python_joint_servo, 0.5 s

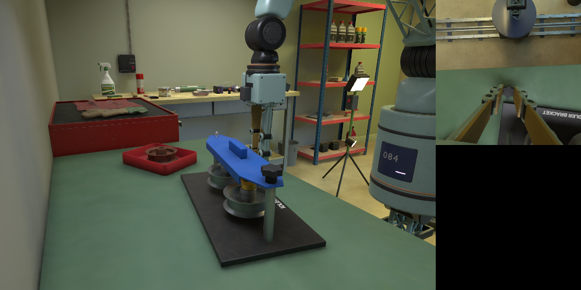R joints 9 38 124 1 18 1, 645 -93 45, 0 0 -100, 18 98 0, 31. Torso joints 160. Camera 1119 573 314, -43 -86 -28, -89 45 0
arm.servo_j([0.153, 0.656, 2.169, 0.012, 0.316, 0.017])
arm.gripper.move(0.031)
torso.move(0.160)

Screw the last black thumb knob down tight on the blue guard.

arm.servo_j([0.149, 0.577, 2.136, -0.002, 0.432, -0.625])
arm.gripper.move(0.000)
